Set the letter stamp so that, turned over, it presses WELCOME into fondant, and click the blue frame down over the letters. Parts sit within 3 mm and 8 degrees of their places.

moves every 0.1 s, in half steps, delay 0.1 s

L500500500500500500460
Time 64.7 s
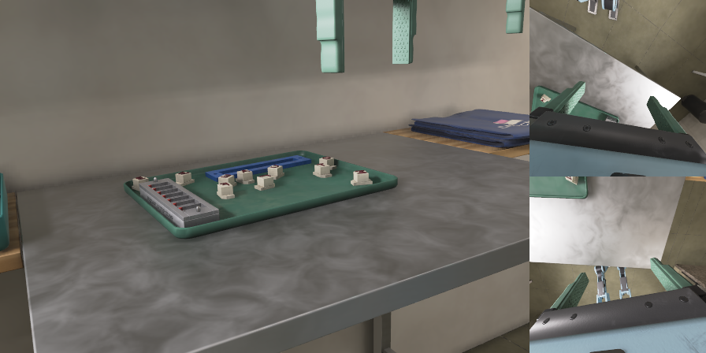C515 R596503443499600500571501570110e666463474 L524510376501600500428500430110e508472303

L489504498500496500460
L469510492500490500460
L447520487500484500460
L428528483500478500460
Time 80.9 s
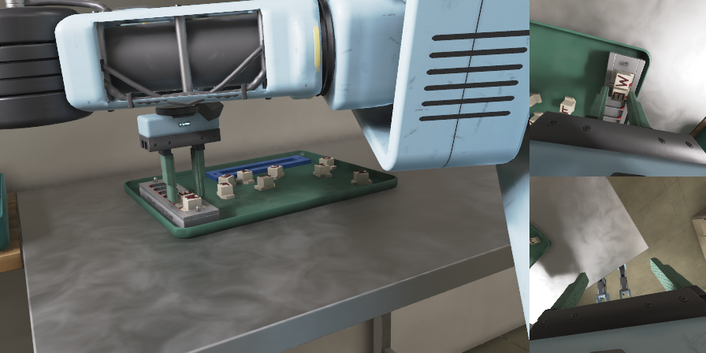C515 R624503453499600500600501508110e697462432 L465558432500600500413500451033e448504357

L503464503
L515462518
L531470538498498501500
L549484561498494501500
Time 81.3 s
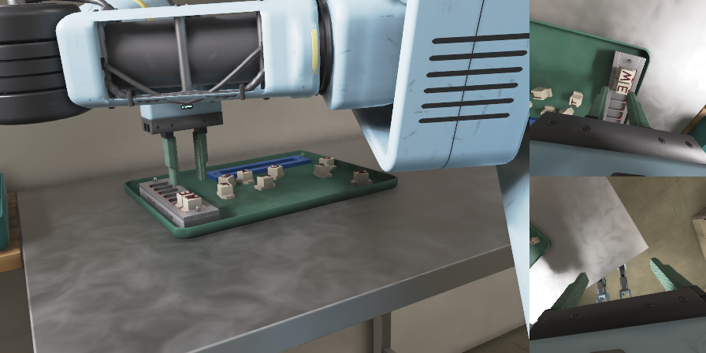C515 R624503453499600500600501508110e697462432 L467552435500600500413501451033e448503358

Re500500500 L566496578500494500500e508462595
L571500587500494500500
L571498587502494499500
L573510586502494499500
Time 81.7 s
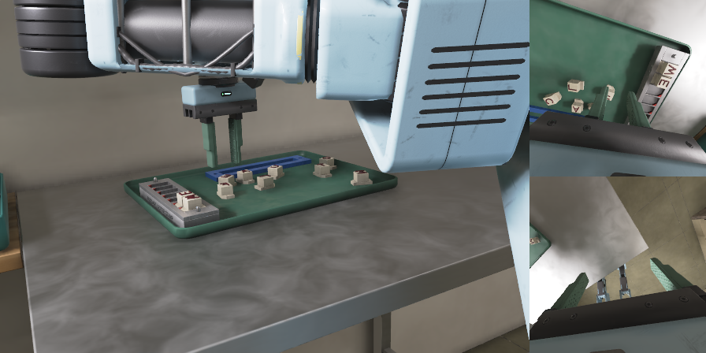C515 R624503453499600500600501508110e697462432 L481550452500600499415500447033e450496378

L567516582500494500500
L553524564500494500500
L536526542
L516518520
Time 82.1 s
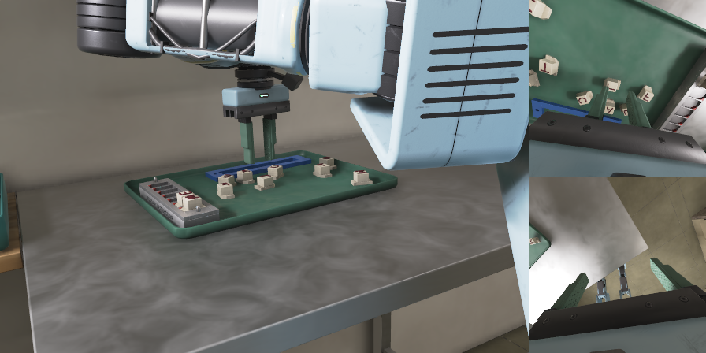C515 R624503453499600500600501508110e697462432 L494554467500600499418500443033e457492398

hold
L500500500
hold
L500502500
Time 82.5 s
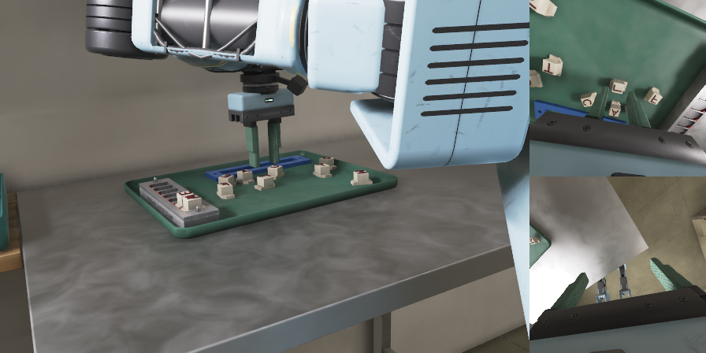C515 R624503453499600500600501508110e697462432 L495556469500600500418500443033e458492401

L498514501
L498528501e499504503
L500534500500502500500e501504504
L500532500
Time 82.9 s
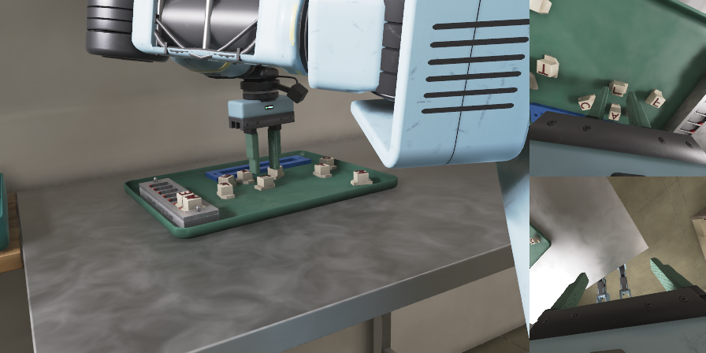C515 R624503453499600500600501508110e697462432 L495560469500600500418500443033e459493401

L500526500
L500516500500500500467
hold
hold
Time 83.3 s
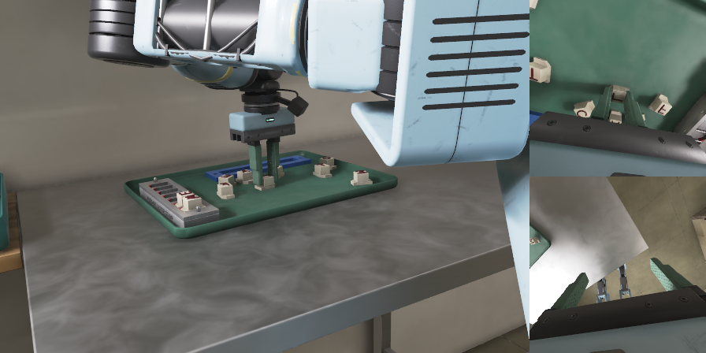C515 R624503453499600500600501508110e697462432 L495564469500600500417500444021e459494402

hold
hold
L499486498
L499470498500502500500
L500450500500516500500
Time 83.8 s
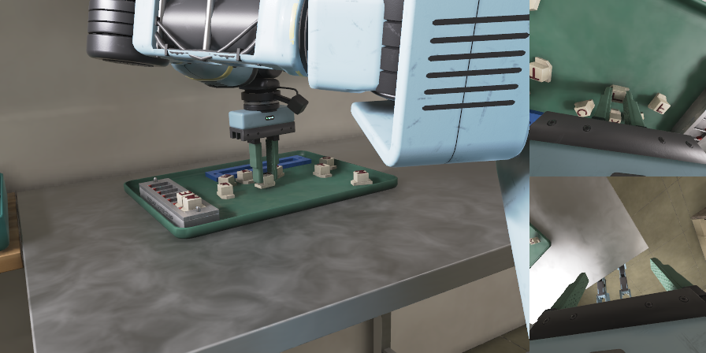C515 R624503453499600500600501508110e697462432 L495563469500600500417500444021e459494402

L500438500500534500500
L494448494500554500500
L487466488500568500500e494486483
L478484480500574500500
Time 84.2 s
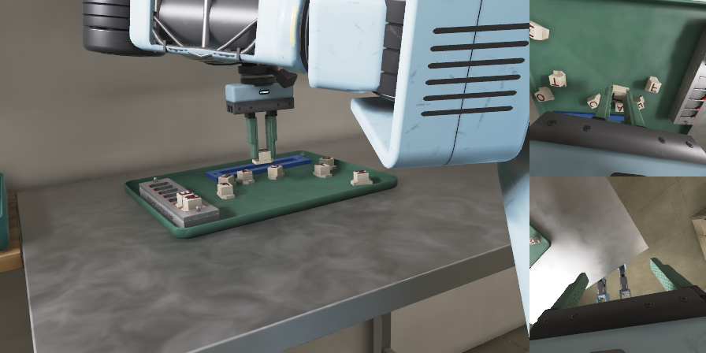C515 R624503453499600500600501508110e697462432 L494552468500600500404500472021e458492400

L472494474498578501500
L468500471499580503500
L468502471500580500500
L468502471500580500500
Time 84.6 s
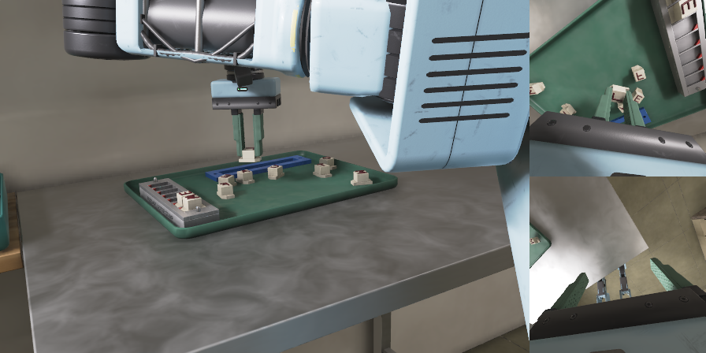C515 R624503453499600500600501508110e697463432 L488550462500600500404500530021e455492394

L468500471500580500500e486504460
L468500471498580501500
L468500471498580501500
L468502471500580500500
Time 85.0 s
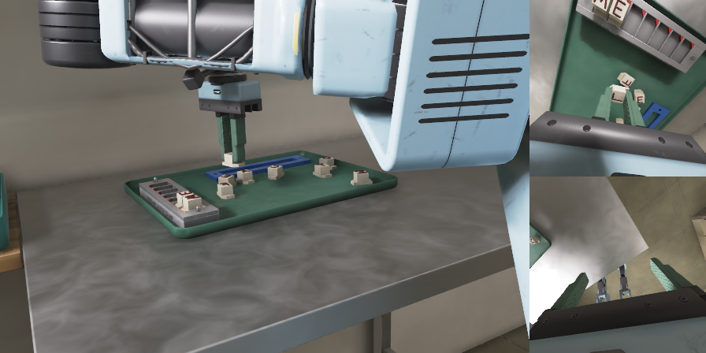C515 R624503453499600500600501508110e697462432 L481550456500600499438501578021e452494386

L468500469500580500500
L468500469501582502500
L468500471501582502500
L468500471500580500500
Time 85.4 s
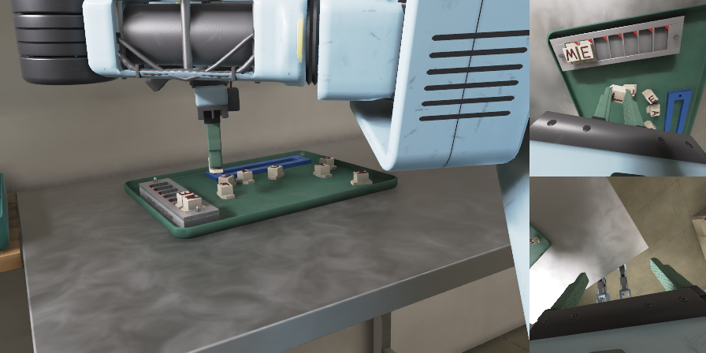C515 R624503453499600500600501508110e697462432 L474550449500600500494500600021e449497377

L468500471498580501500
L468500471498580501500
L468500471500580500500
L469502473500576500500
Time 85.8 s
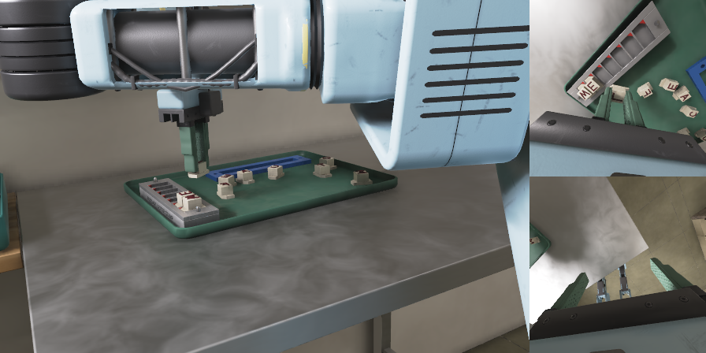C515 R624503453499600500600501508110e697462432 L467550443500600500551500586021e448500369

L472504476500568500500
L480506480500554500500
L486506486500538500500
L494510494500520500500
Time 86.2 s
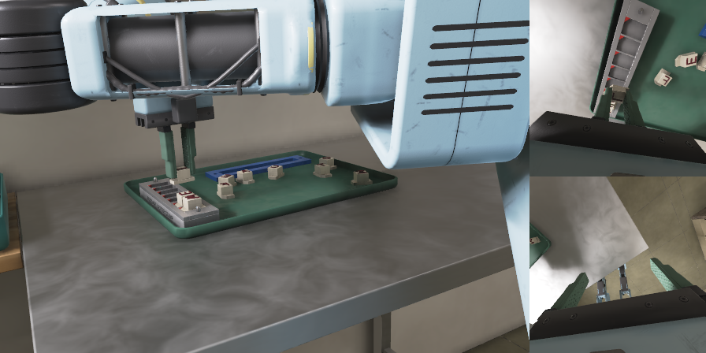C515 R624503453499600500600501508110e697462432 L462551438500600500584500554021e448502363

L497514499
L498512501
hold
hold
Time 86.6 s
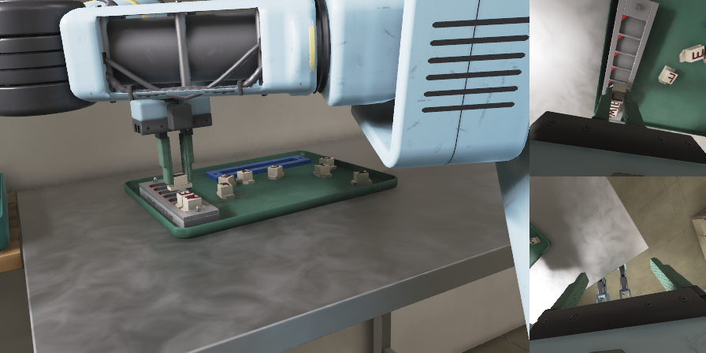C515 R624503453499600500600501508110e697462432 L461553438500600500587500550021e448502361

hold
L501510497500502500500
L503520497
L501524497500502500500
L500522500
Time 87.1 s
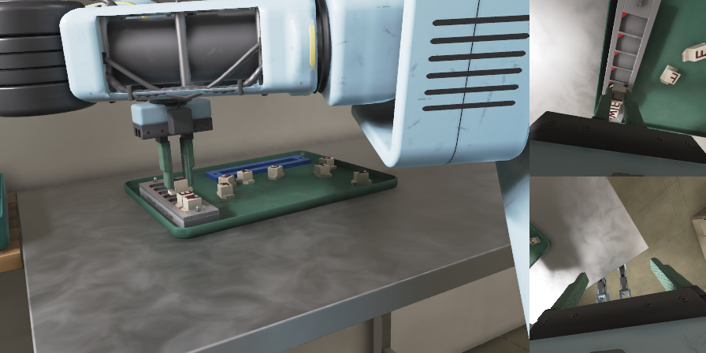C515 R624503453499600500600501508110e697462432 L461555437500600500587500549021e448502361

L502518499
L503512501500500500512
L503508501500500500500
hold
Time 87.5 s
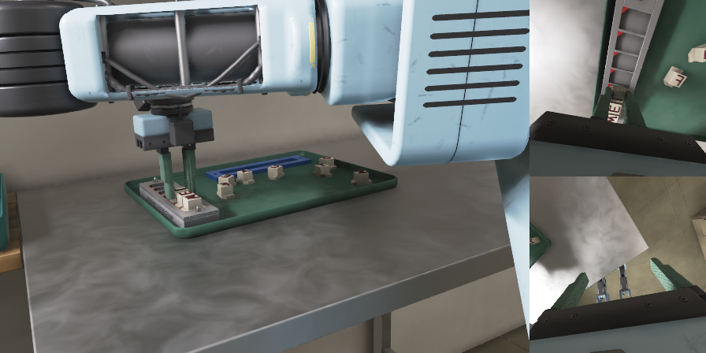C515 R624503453499600500600501508110e697462432 L462559437500600500588500548031e448503361

hold
L500496500
L500480500
L503464501
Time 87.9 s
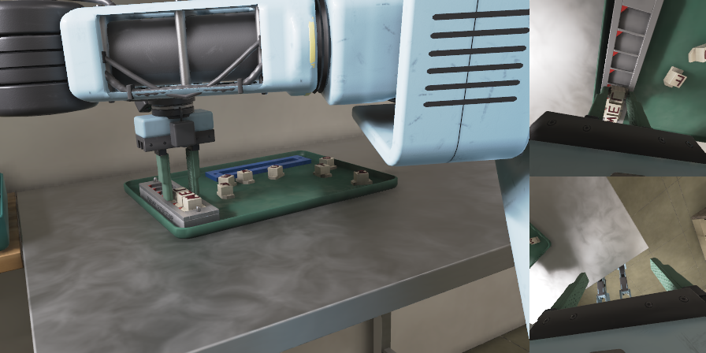C515 R624503453499600500600501508110e697462432 L462559437500600500587500548033e448503361

L514462514500494500500
L527470535500488500500
L541484555500484500500
L552494569500480500500
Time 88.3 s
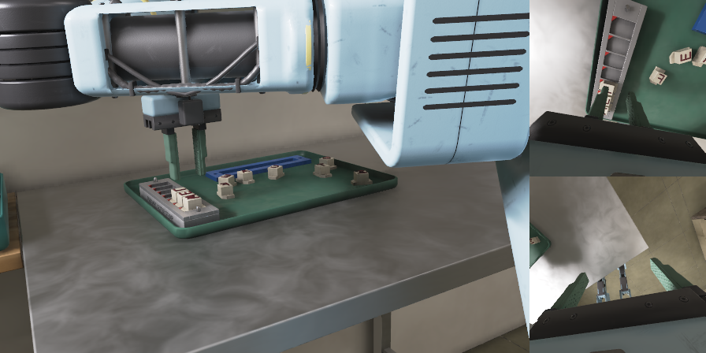C515 R624503453499600500600501508110e697462432 L466552442500600500584500554033e448501365

L558500575500476500500
L562500578500474500500e520480591
L564500579500474500500
L562498580500476500500
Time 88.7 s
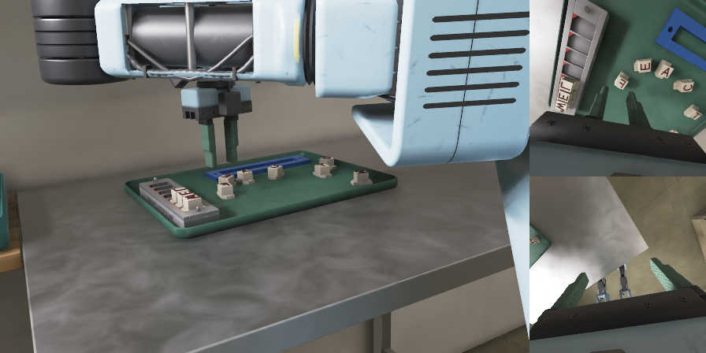C515 R624503453499600500600500508110e697462432 L478552459500600500573500568033e451498384

L562500578502476499500
L562500578502474499500
L558506573500476500500e547490577
L554512568500480500500
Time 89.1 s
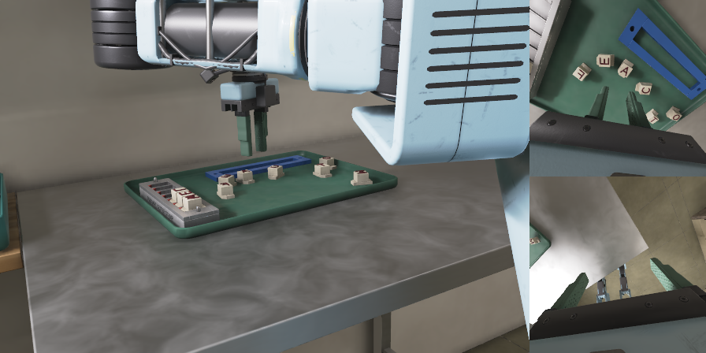C515 R624503453500600500600500508110e697462432 L492552476500600500559500581033e459495403

L540516554502484499500
L527520535502488499500
L513514519
hold
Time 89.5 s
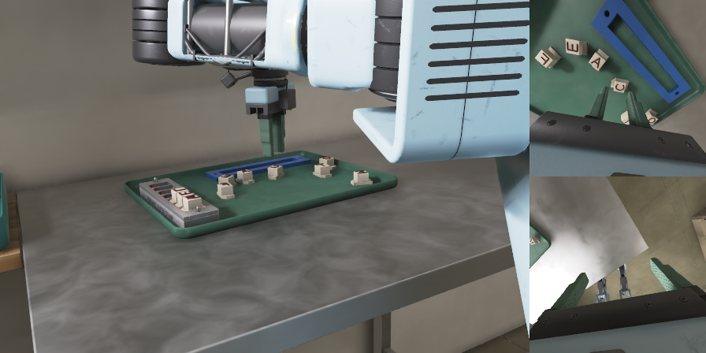C515 R624503453499600500600501508110e697462432 L500556486500600500550500587033e468495415

hold
hold
hold
L500514500500498500500
L500530500
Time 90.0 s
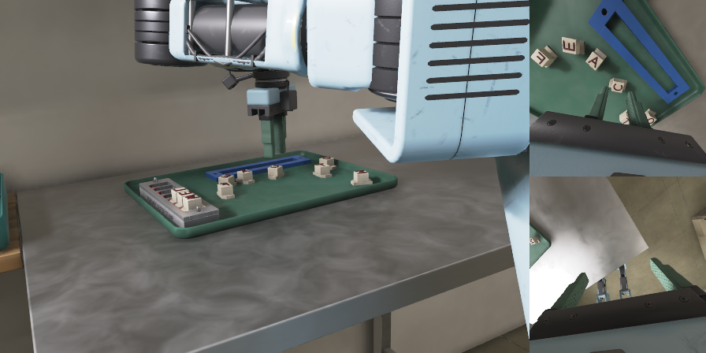C515 R624503453499600500600501508110e697462432 L500556486500600500550500587033e468496416

L498538501
L498536501
L500526500500498500500
L499516498
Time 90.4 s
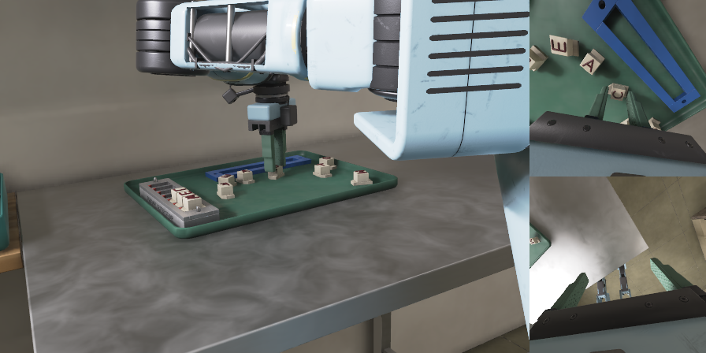C515 R624503453499600500600501508110e697462432 L500564486500600500549500587033e468499416

L500506500
L500502500
L500500500500500500467
L500500500
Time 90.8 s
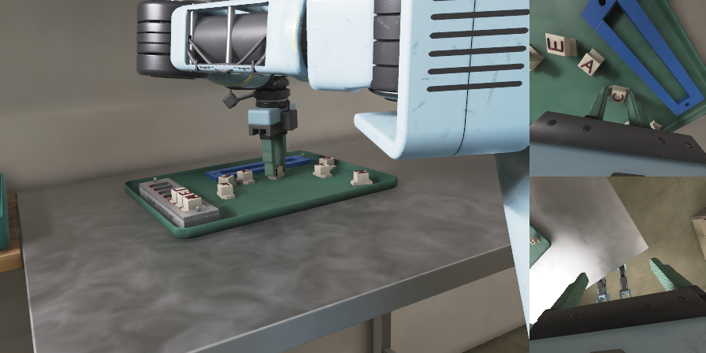C515 R624503453499600500600501508110e697462432 L500565486500600500549500587033e468500416

hold
hold
L500498500
L500486500
L500468500500502500500
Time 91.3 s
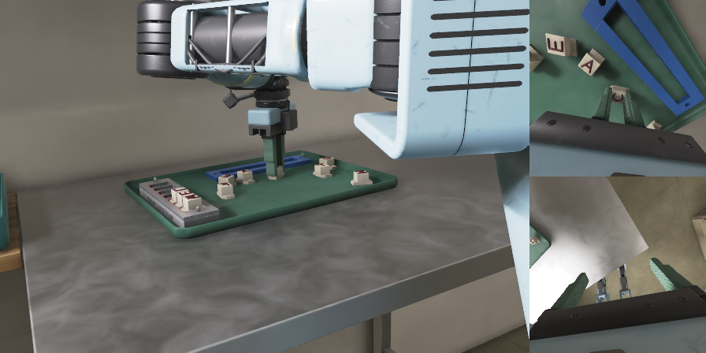C515 R624503453499600500600501508110e697462432 L500565486500600500548500587021e468500416

L500450500500506500500e499474496
L499440496500510500500e499470496
L486448484500514500500e488478483
L470464470500518500500
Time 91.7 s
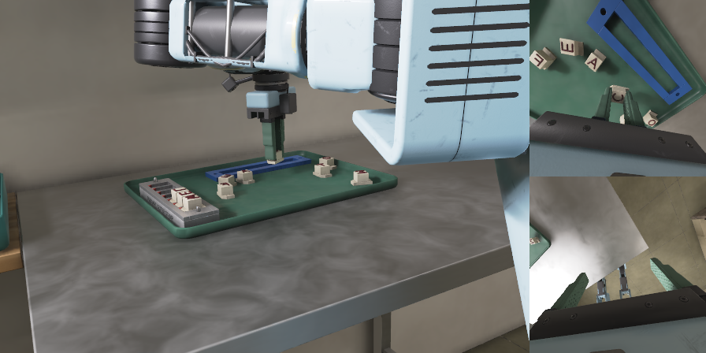C515 R624503453499600500600501508110e697463432 L500555486500600500552500585021e468495415

L453484453498520501500
L443494442498520501500
L436502434500522500500
L433502431500522500500
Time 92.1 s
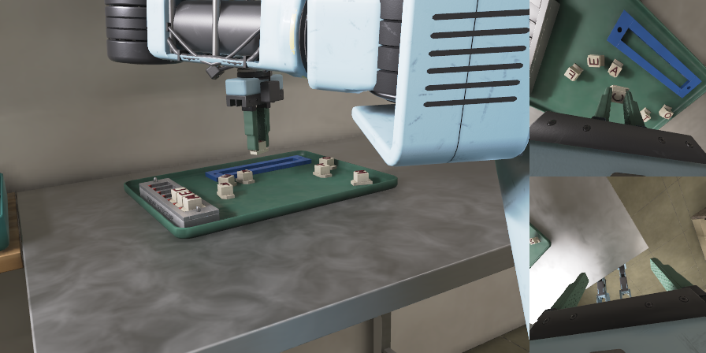C515 R624503453499600500600501508110e697463432 L491550477500600500564500577021e461495405

L432500429500522500500
L433500431498522501500
L433500431498522501500
L433500431500520500500
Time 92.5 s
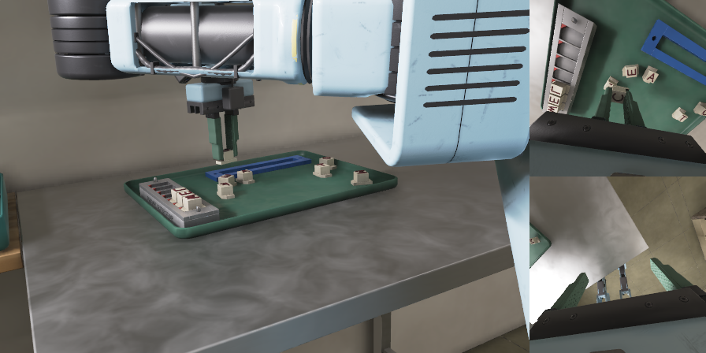C515 R624503453499600500600501508110e697463432 L476550461500600500576500565021e452497388

L436502434500520500500
L442504440498518501500
L456504454498514501500
L470506468500510500500
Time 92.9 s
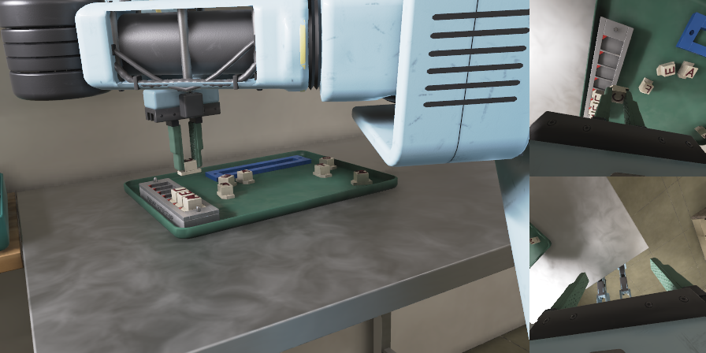C515 R624503453499600500600501508110e697463432 L462551447500600500585500553021e448500371

L484512485
L496516495
L500510500
hold
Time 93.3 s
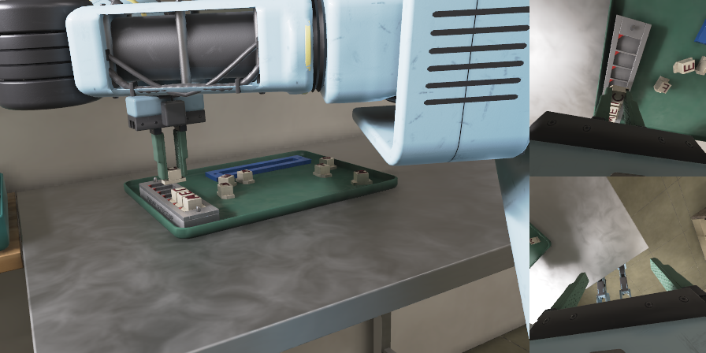C515 R624503453499600500600501508110e697463432 L458553443500600500587500549021e448501366

hold
hold
L501510502
L501522502
L500526500
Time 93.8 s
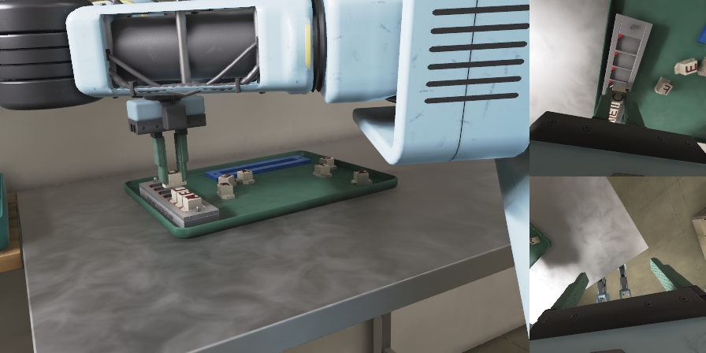C515 R624503453499600500600501508110e697463432 L458555443500600500587500549021e448501366

L500524500
L501518502
L503512501500500500512
L503510501
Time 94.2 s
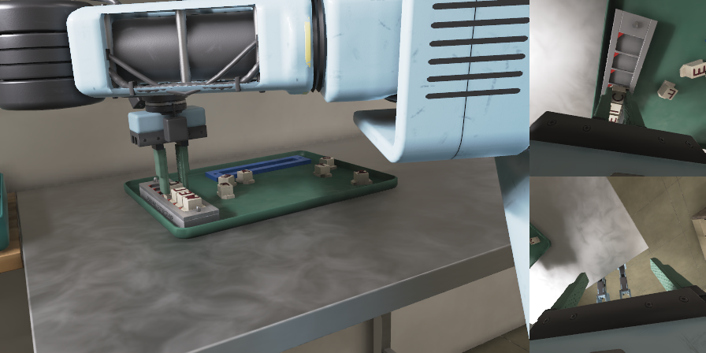C515 R624503453499600500600501508110e697462432 L458559443500600500587500549021e448502366

hold
hold
L500494500
L500480500
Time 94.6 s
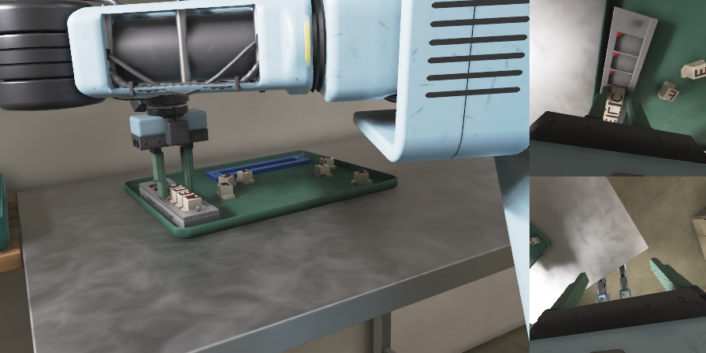C515 R624503453499600500600501508110e697463432 L458560443500600500587500549033e448502367

L503464501500498500500
L517462513500488500500
L536470530500474500500
Re502500499 L555484546500460500500e507482555
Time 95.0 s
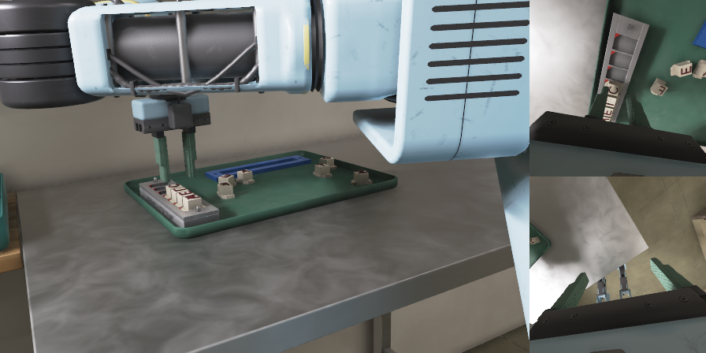C515 R624503453499600500600501508110e697463432 L461553445500600500584500555033e448501368

L569494556500448500500
L578498564500442500500
L582502564499440498500
L581500567500440500500
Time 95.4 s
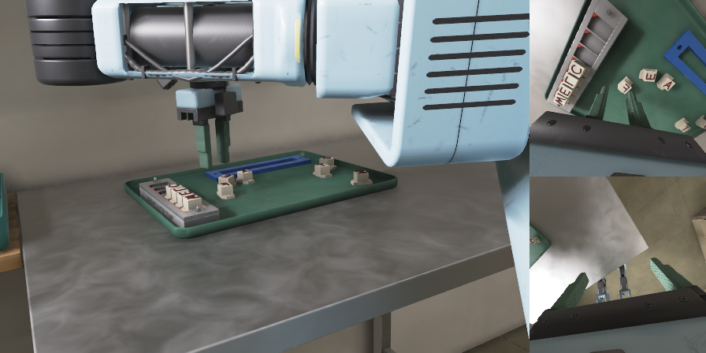C515 R624503453499600500600501508110e697462432 L476552458500600500557500582033e450498382

L581500567500438500500e534482583
L583500566502438499500
L583498566502438499500
L583500566502438499500
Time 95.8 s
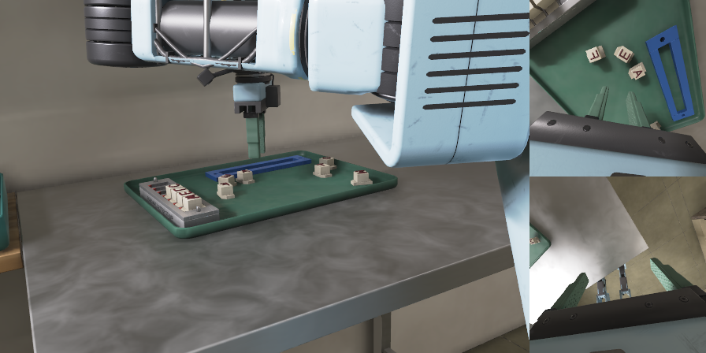C515 R624503453499600500600500508110e697463432 L494552472500600500514500599033e458495401

L581500567500438500500
L580500565500440500500e565490576
L580500565502440499500e567490568
L577504562502442499500e568494561
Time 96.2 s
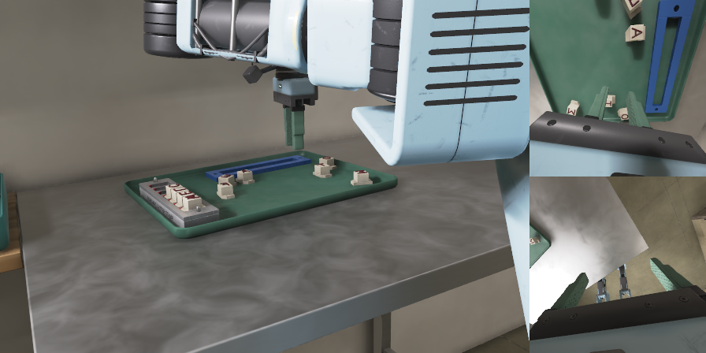C515 R624503453499600500600500508110e697462432 L512552486500600499469500595033e471493418

L569512556500448500500
L554516544502460499500
L538522529502472499500
L518512515502484499500
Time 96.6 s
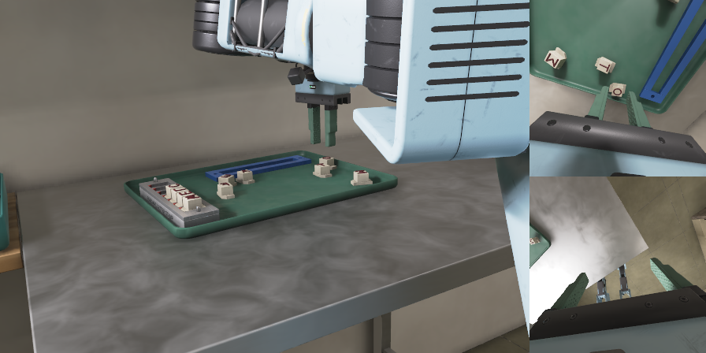C515 R624503453499600500600501508110e697462432 L526555497500600500438500579033e485493430

hold
L500500500500500500500
hold
L500504500
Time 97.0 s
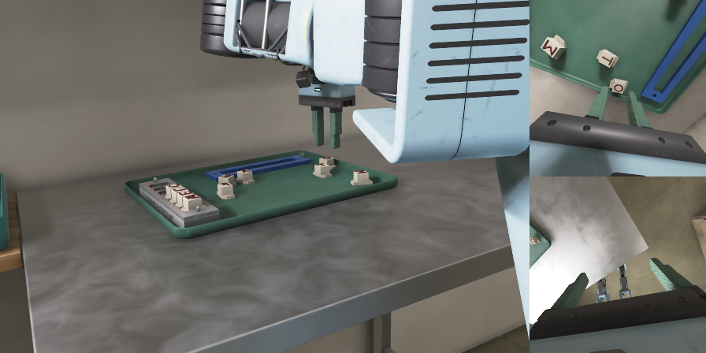C515 R624503453499600500600501508110e697462432 L527556498500600500435500576033e488494432

L499514503
L497528503
L499536503
L500536500
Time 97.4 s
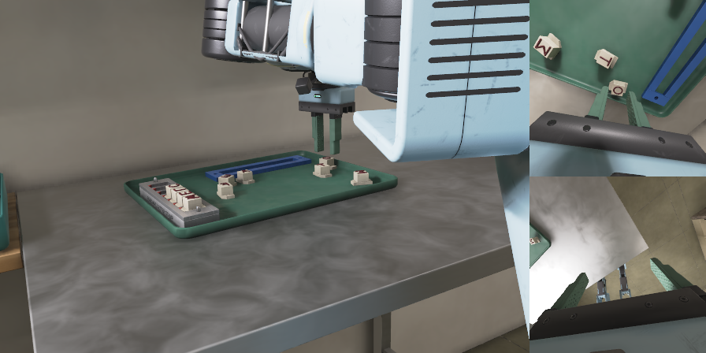C515 R624503453499600500600501508110e697462432 L527560499500600500435500576033e488496432

L500528500
L500518500500500500467
hold
L500502500
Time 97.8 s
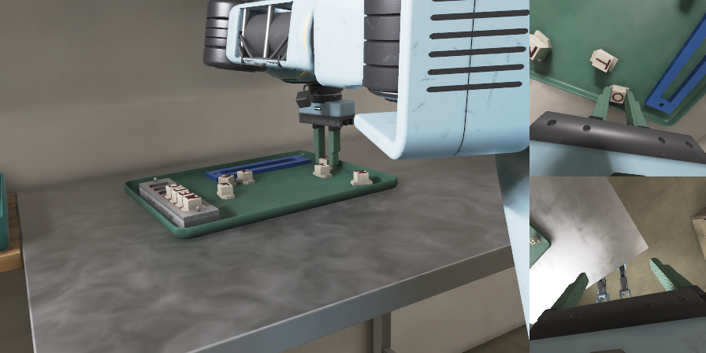C515 R624503453499600500600501508110e697462432 L527565499500600500435500576022e488499433

hold
L500498500
L500486500
L500470500500502500500
L500450500500512500500e499470496
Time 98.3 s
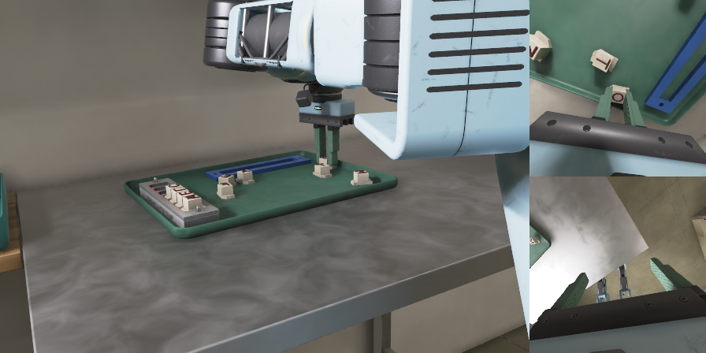C515 R624503453499600500600501508110e697462432 L527564499500600500435500576021e488499433

L497438497500522500500
L483446487500536500500
L463466475500546500500
L441484459500550500500
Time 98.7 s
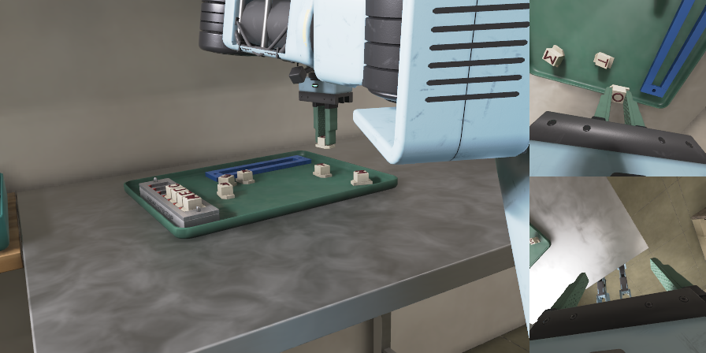C515 R624503453499600500600501508110e697463432 L525553498500600500448500585021e486493431

L426494448500552500500
L418500442498554501500e432500439
L415500441498554501500e433502432
L413500442498554501500e439502430
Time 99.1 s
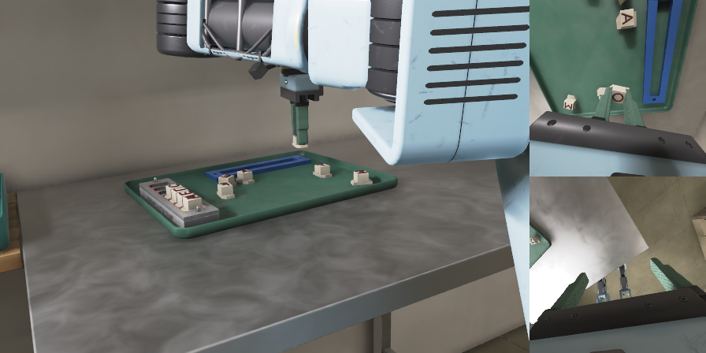C515 R624503453499600500600501508110e697462432 L510551487500600500485500599021e472493420

L413502440498554501500
L415500439500554500500
L415504439500554500500
L413500442500554500500
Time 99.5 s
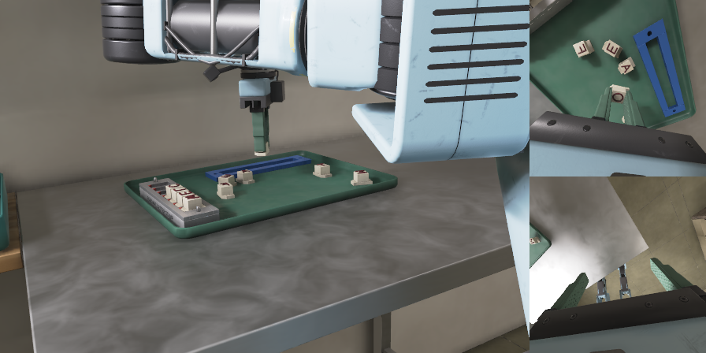C515 R624503453499600500600501508110e697462432 L492551474500600500525500597021e460495404

L415500439498554501500
L415500439498554501500
L415500441498554501500
L419502444500552500500
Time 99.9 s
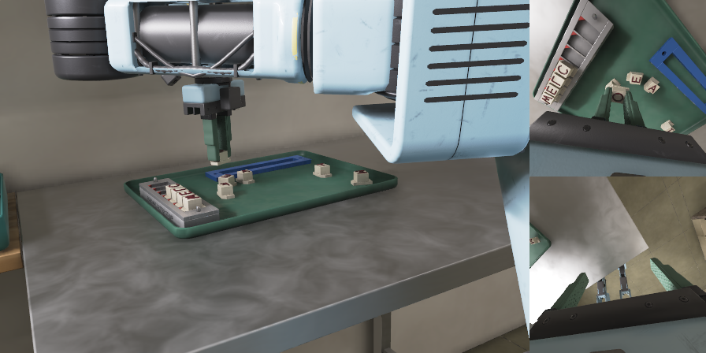C515 R624503453499600500600501508110e697462432 L473551461500600500561500579021e452497387

L427504450500546500500
L444504461501536502500
L461504474501526502500
L480510486498514501500
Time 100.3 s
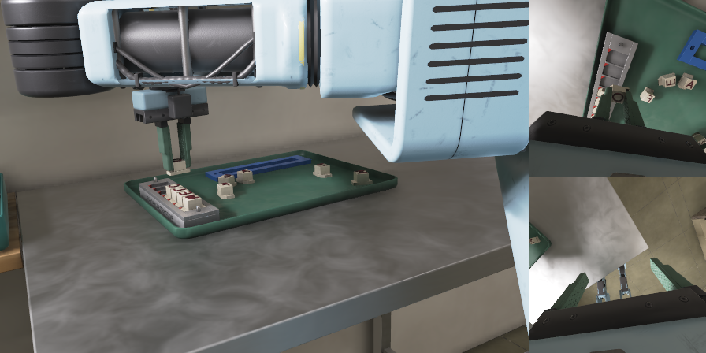C515 R624503453499600500600501508110e697462432 L457551450500600500584500554021e449500373

L494516496
L500512500500500500500
hold
hold
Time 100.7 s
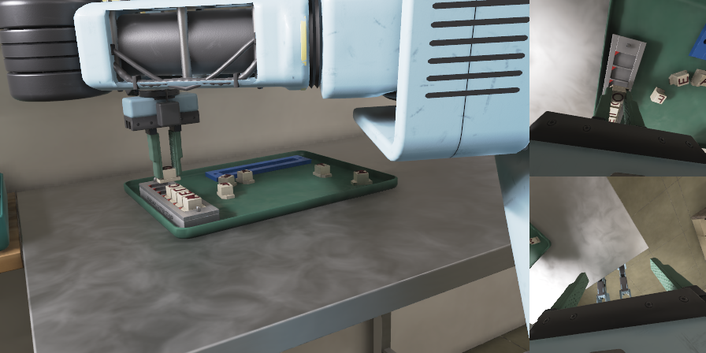C515 R624503453499600500600501508110e697462432 L455554449500600500587500549021e448500372

L500510500
L501520502
L500524500
L500522500
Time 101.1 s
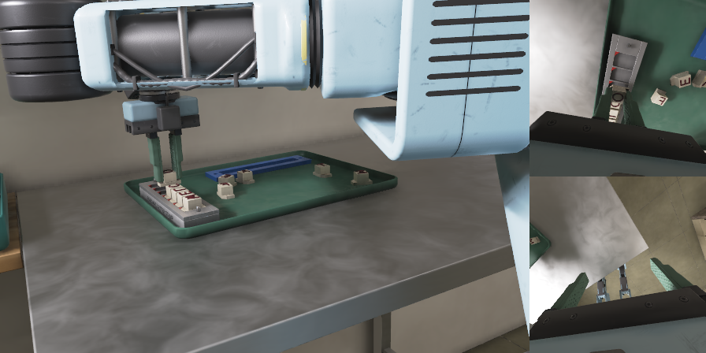C515 R624503453499600500600501508110e697462432 L455556449500600500587500549021e448501372

L502518499
L503512501500500500512
hold
hold
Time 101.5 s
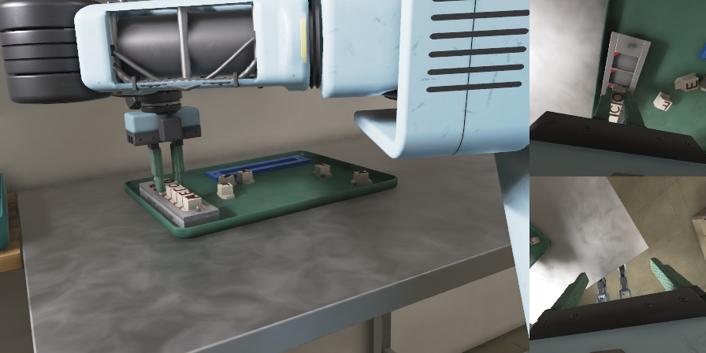C515 R624503453499600500600501508110e697462432 L455560449500600500587500549025e448501372

hold
L500496500
L500480500
L504464501
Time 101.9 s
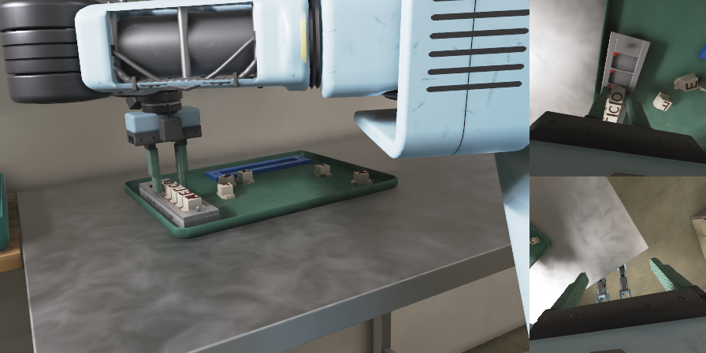C515 R624503453499600500600501508110e697462432 L455559449500600500587500549033e448501372

L521464505500502500500
L544472510500506500500
Re500502500 L567482516500510500500e505488526
L586494520500512500500e506486536
